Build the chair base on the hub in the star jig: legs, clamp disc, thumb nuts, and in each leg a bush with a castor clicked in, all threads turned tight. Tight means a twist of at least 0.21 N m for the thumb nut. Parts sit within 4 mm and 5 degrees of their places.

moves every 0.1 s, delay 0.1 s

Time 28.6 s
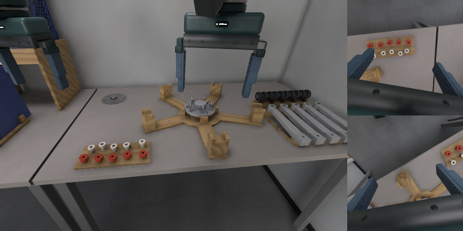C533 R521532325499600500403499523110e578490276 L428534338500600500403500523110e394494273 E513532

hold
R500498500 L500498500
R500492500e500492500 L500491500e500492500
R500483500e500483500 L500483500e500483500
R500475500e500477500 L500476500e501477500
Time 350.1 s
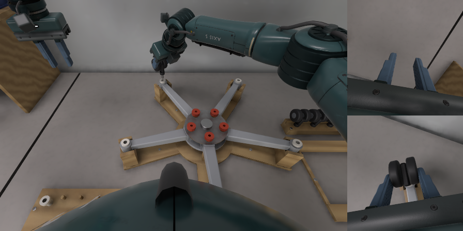C549 R490587394466582547581500558045e562536315 L421566359499600500401499485033e391525291 E500549

R500509500
R500513499
R500516499
R501518499
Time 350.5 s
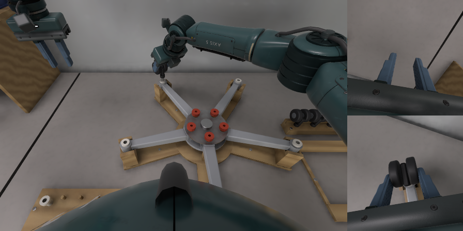C549 R490591394466581547581501558045e563539315 L421566359499600500401499485033e391525291 E500549

R501517499
R501522498
R501527498
R502528498
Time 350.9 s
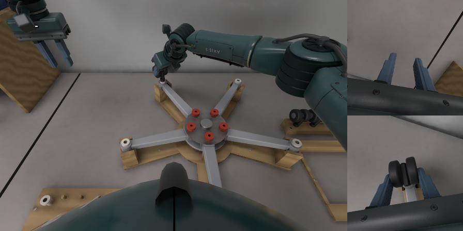C549 R490594394465580548581501558045e563541316 L421566359499600500401499485033e391525292 E500549

R502528497
hold
hold
R501513498498500498500
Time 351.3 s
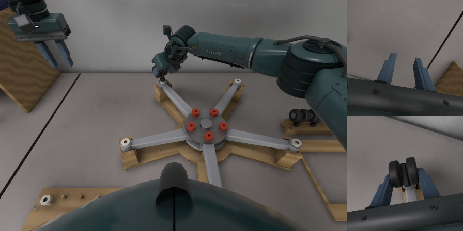C549 R490594395463578550581501558045e564541316 L421566359499600500401499485033e391526292 E500549

R501501500499500500500
R500498500500500500500
R500497500
hold
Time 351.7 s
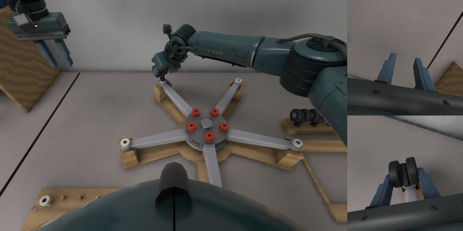C549 R490594394463578550581501558045e565541315 L421566359499600500401499485033e391525291 E500549

hold
R500499500 L500500500
R500500500500500500510
R500500500500500500509
hold
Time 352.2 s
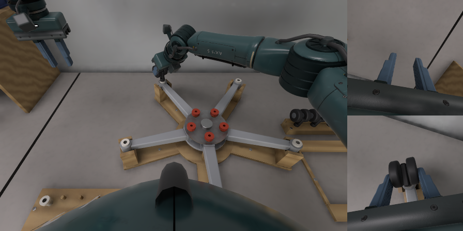C549 R490594394463578550581501558050e564541315 L421566359499600500401499485033e391525291 E500549

hold
R501499499
R501488500
R503476500
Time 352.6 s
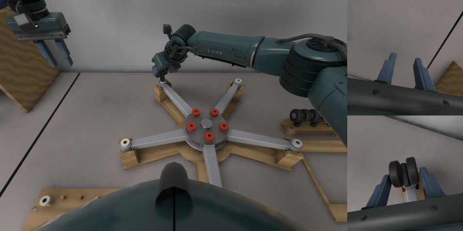C549 R490593394464579550581501558054e565541315 L421566359499600500401499485033e391525291 E500549

R518472495499502500500
R536476490497504499500
R553486487496505499500
R559496484495505500500
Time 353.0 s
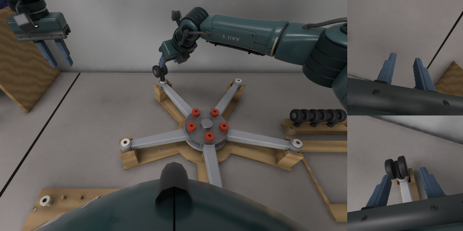C549 R500583391466580550583502555054e572535315 L421566359499600500401499485033e391525291 E500549

R562501483495506499500e551492483
R562502483495507499500
R563501483495507499500
R562502483494506499500
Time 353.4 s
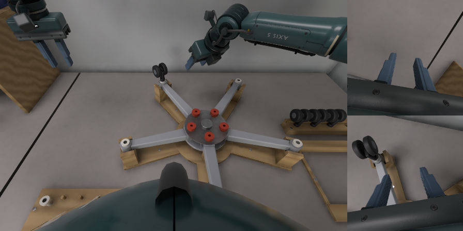C549 R525582385471583547588504547054e593531308 L421566359499600500401499485033e391525291 E500549

R563501484495506499500
R562501484495507499500
R561501483495507498500
R562501483496507498500e530498471
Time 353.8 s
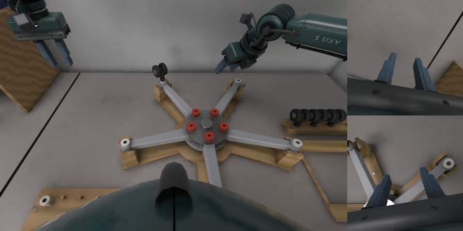C549 R551583378476587544592506538054e610531297 L421566359499600500401499485033e391525291 E500549

R562501484496506499500e529498468
R562501484496506499500
R562501484496507498500
R562500484496507498500
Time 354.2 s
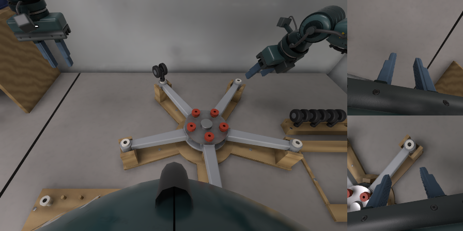C549 R577583371481589541595506530054e623532284 L421566359499600500401499485033e391525291 E500549

R562500484496507498500
R561501484496507498500
R561501484496507498500
R562501484497507498500
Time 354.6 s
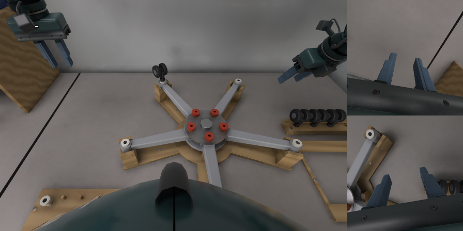C549 R603584364488592538598505519054e630533273 L421566359499600500401499485033e391525291 E500549

R561501484497507498500
R562501483497507498500
R561501484497507498500
R561503484497508498500e503499490
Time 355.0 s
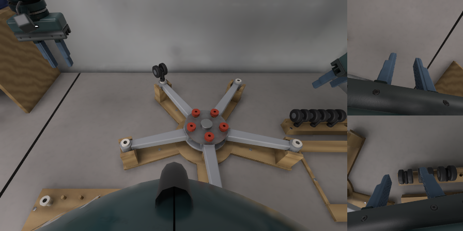C549 R628584357493594535599504509054e634534264 L421566359499600500401499485033e391525291 E500549

R557514485497507498500e502501494
R551526487498506498500e501504498
R536540490498504498500e500507500
R520545495
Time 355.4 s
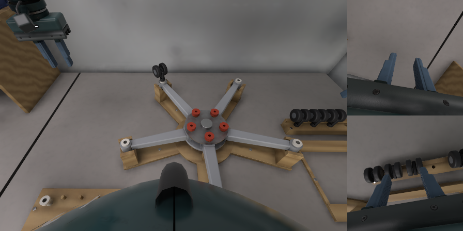C549 R651591351499595532600502500054e635535261 L421566359499600500401499485033e391525291 E500549

R507539498500501499500
R502527499
R500513500
hold
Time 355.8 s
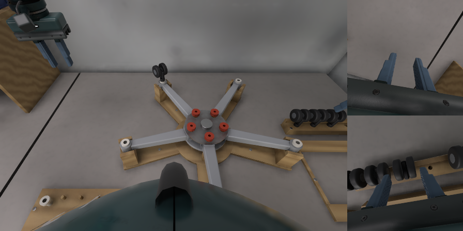C549 R654605350500595531600500499054e634538262 L421566359499600500401499485033e391525291 E500549

hold
R499500500
hold
R500502500
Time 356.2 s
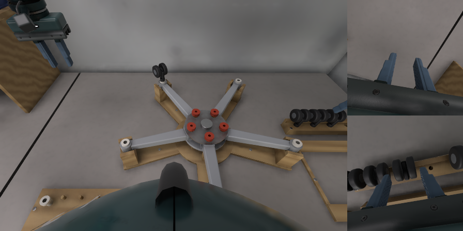C549 R654606350500595531600500499054e634539262 L421566359499600500401499485033e391525291 E500549

R500509500
R499517500
R499520500
R499519500
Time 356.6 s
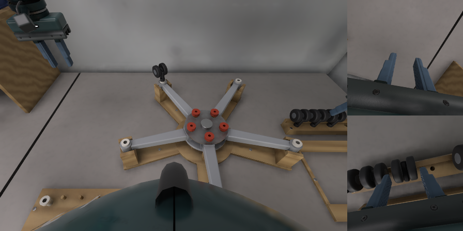C549 R654610350500595531600500499054e634539263 L421566359499600500401499485033e391525291 E500549

R500512500
R500505500
hold
R500500500500500500480
R500500500
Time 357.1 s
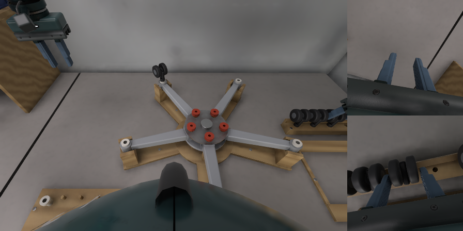C549 R654615350500595531600500499054e634541264 L421566359499600500401499485033e391525291 E500549

hold
hold
hold
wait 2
R500486500
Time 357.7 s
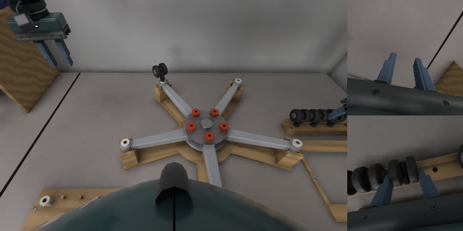C549 R654615350500595531600500499045e634541264 L421566359499600500401499485033e391525291 E500549

R500470500
R500453501
R499444501
R492442505499501500500
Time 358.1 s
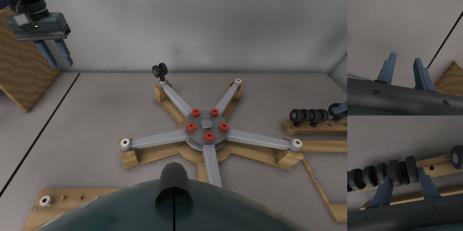C549 R654604350500595531600500498045e634538262 L421566359499600500401499485033e391525291 E500549

R483449509499504500500
R467468517499507500500e495488512
R454485524499510500500
R448496528499511500500
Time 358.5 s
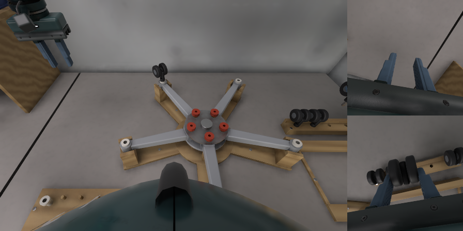C549 R647584354502595530600500493045e634534263 L421566359499600500401499485033e391525292 E500549

R446500528500512501500
R446501528500512501500
R446500528500512500500
R447500528500512500500e476492537
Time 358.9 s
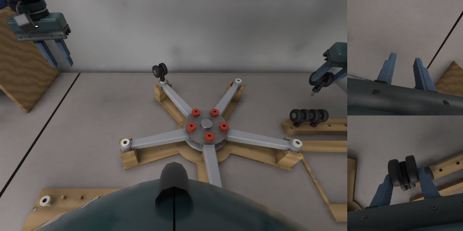C549 R625583366506596529597501477045e628531275 L421566359499600500401499485033e391525291 E500549

R447500528501512500500
R447499528501511500500
R446500528501512500500
R447500528501512500500
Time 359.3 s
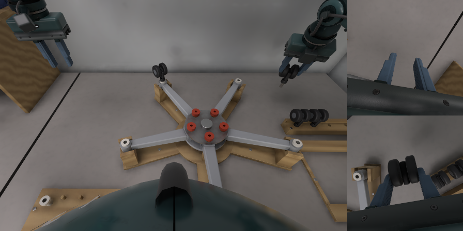C549 R602583377511596527592500461045e617529290 L421566359499600500401499485033e391525291 E500549

R447500528501512500500
R450499526501511500500
R455501523501509500500
R470506516501506500500
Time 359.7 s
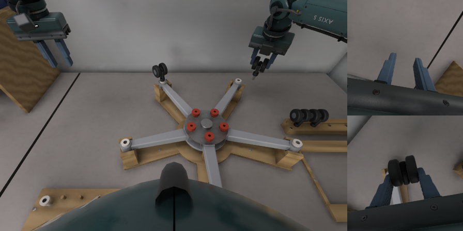C549 R581583389516595526584501446045e599528304 L421566359499600500401499485033e391525291 E500549

R484511508500503500500
R496509503500502500500
R499503501
hold
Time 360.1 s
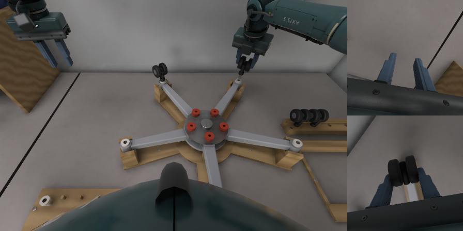C549 R572586393518595525580501440045e590530309 L421566359499600500401499485033e391525291 E500549

hold
R501502500
R501505500
R500508500
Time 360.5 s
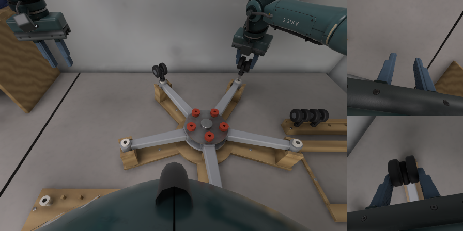C549 R572587393518595525580501440045e590531309 L421566359499600500401499485033e391525291 E500549

R500510499
R500513499
R500516499
R500516499
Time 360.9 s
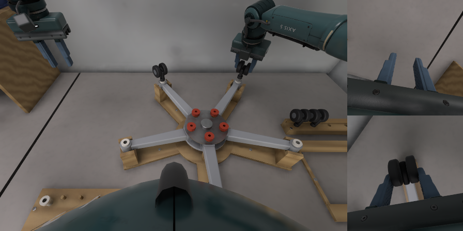C549 R572592393518595525580501440045e590533309 L421566359499600500401499485033e391525291 E500549

R500516499
R500520498
R500525498
R500526497
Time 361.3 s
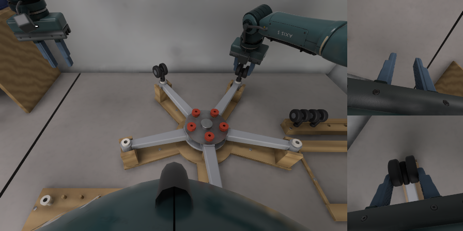C549 R572594394518595527580501440045e590535310 L421566359499600500401499485033e392525292 E500549

hold
hold
R500512499498500501500
R500500500500500501500
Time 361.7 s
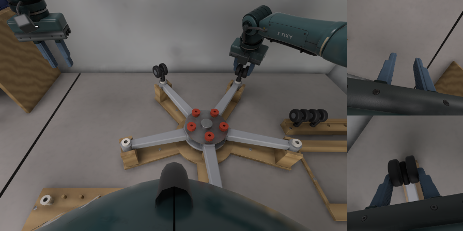C549 R572594394519594528580502440045e591535310 L421566359499600500401499485033e392525292 E500549

R500498500
R500497500
hold
hold
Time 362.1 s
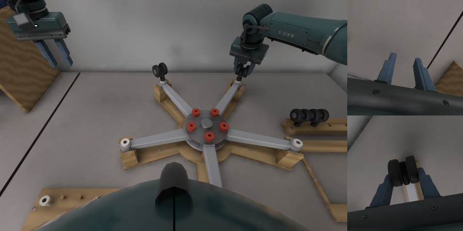C549 R572594393519594528580502440045e591534309 L421566359499600500401499485033e391525291 E500549

R500499500500500500500
R500500500500500500510
R500500500500500500509
hold
hold
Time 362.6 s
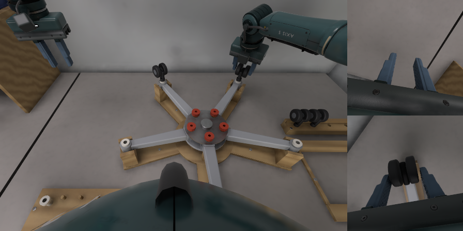C549 R572594393519594528580502440054e591534309 L421566359499600500401499485033e391525291 E500549

R500499500
R500487500e499490500
R503476498500499500500
R517474488497495500500
R535481477494491501500
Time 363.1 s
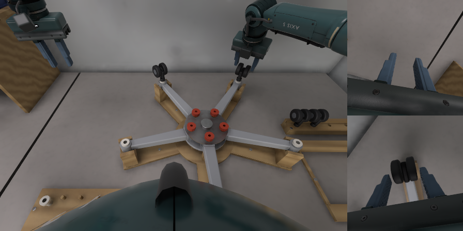C549 R573587393518594528581501441054e591530309 L421566359499600500401499485033e391525291 E500549

R548490470492488501500
R552497466491487502500
R553500464491486502500
R552501465492486502500
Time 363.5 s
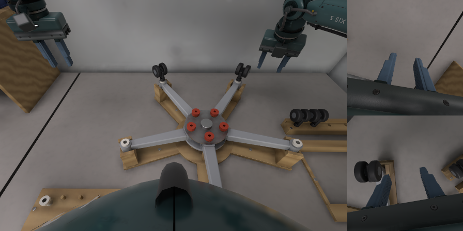C549 R592584380512597520590497456054e607528299 L421566359499600500401499485033e391525291 E500549

R553501465492485502500
R553501465491485502500
R553500465492486503500
R552502466492486503500
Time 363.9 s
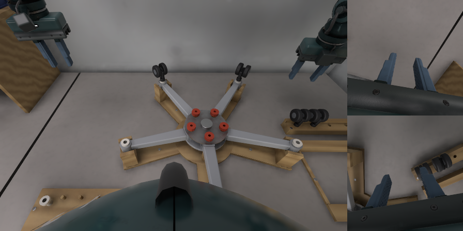C549 R614584366506599510597496477054e620529287 L421566359499600500401499485033e391525291 E500549

R551511466493486504500
R546523469494487503500
R533536478495491502500
R520545487497494501500
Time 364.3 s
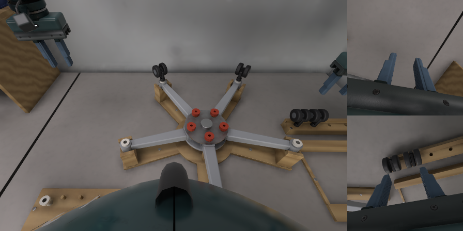C549 R634590352500600502600500495054e627532277 L421566359499600500401499485033e391525291 E500549

R509540495499497501500
R503528498e499505502 Le500500500
R500514500500500500500
hold
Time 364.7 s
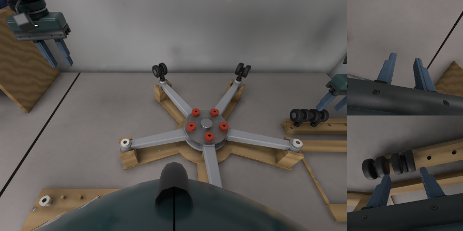C549 R638605350499600500600501499054e628537276 L421566359499600500401499485033e391525291 E500549

hold
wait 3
R499500500
hold
hold
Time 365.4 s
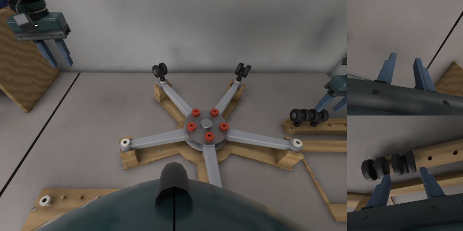C549 R638605350499600500600501499054e628537277 L421566359499600500401499485033e391525291 E500549

hold
R500509500
R500518500
R500522500
R499519500
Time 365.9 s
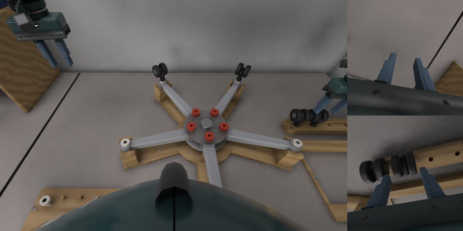C549 R638608350499600500600501499054e628538277 L421566359499600500401499485033e391525291 E500549

R499512500
R500505500
hold
hold
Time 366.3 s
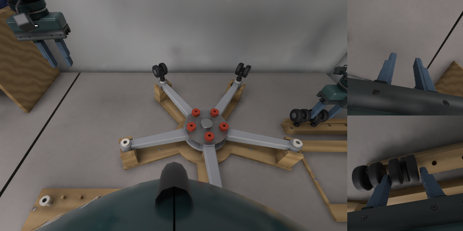C549 R638614350499600500600501499054e627540278 L421566359499600500401499485033e391525291 E500549

R500500500500500500480
hold
hold
hold
